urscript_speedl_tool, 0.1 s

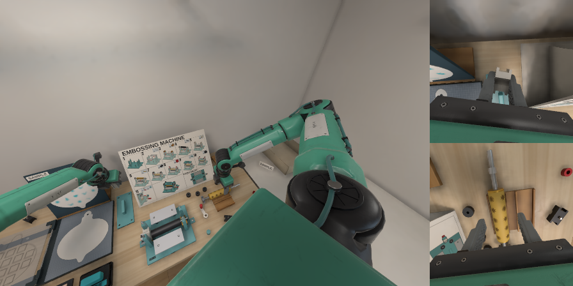R 40 679 431, 0 100 0, 46 0 -89, 57. L -484 639 428, -8 93 36, 98 0 20, 23. Base. Camera 752, 0 66 75, 100 0 0

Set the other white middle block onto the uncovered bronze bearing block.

speedl(in_tool([0.000, 0.000, 0.000, 0.00, 0.00, 0.00]), a=5) # right
rq_move(124) # right
speedl(in_tool([-0.039, 0.017, -0.062, -0.06, -0.01, 0.05]), a=5) # left
rq_move(255) # left
set_base([0.000, 0.000, 0.00])
